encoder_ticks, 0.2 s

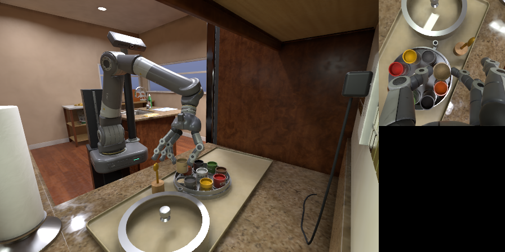R joints -5 15 26 101 -59 80 166, 582 124 101, 25 -37 -89, -82 -58 0, 38, tips 0 -32 175, 30 98 175, 0 30 178, -30 95 176. Torso joints 635. Camera 1065 -210 371, -77 59 -24, 61 79 -1
1995,2216,2341,3192,1381,2961,3935,38,0,-32,175,30,98,175,0,30,178,-30,95,176,635

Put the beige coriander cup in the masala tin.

1993,2226,2339,3208,1380,2937,3960,24,0,-24,174,30,94,176,0,17,175,-30,95,176,635
